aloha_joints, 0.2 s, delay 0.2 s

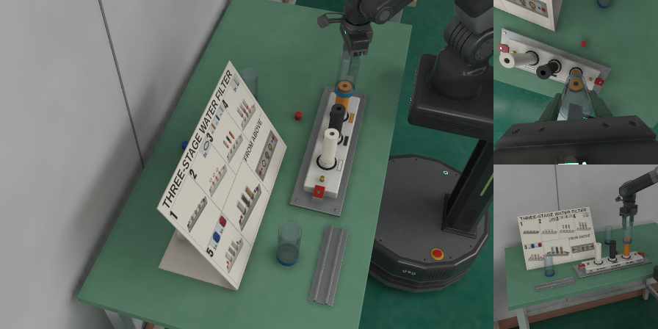R joints -41 16 104 0 60 -164, 372 187 251, 0 0 -100, 42 -91 0, 55. Torso joints 509. Base. Camera 304 1333 1248, 19 -58 -79, -96 -29 -1
[-0.718, 0.279, 1.810, 0.001, 1.055, -2.861, 0.50, 0.509, 0.000, 0.000, 0.000]

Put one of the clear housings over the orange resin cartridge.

[-0.717, 0.399, 1.896, 0.002, 0.849, -2.861, 0.41, 0.509, 0.000, 0.000, 0.000]
